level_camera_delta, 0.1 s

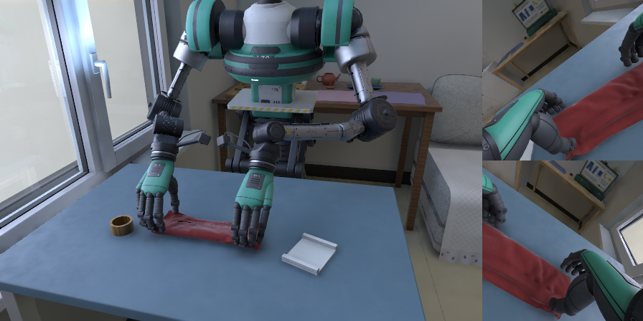R -188 450 729, 8 100 -2, -30 1 -96, 62, tips 15 9 124, 21 85 125, 4 85 125, -13 86 122, -28 88 110. L -4 450 671, -7 100 2, 29 0 96, 62, tips 15 -8 125, 21 -85 126, 4 -85 125, -13 -86 122, -27 -88 109. Base. Camera 478, -1 39 92, 100 3 0

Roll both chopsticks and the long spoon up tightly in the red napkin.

R500505500500500500498t500503500i500498500m500499500r500499500l499499500 L500505499500500500491t500494500i500503500m500501500r500501500l500502500 B500500500
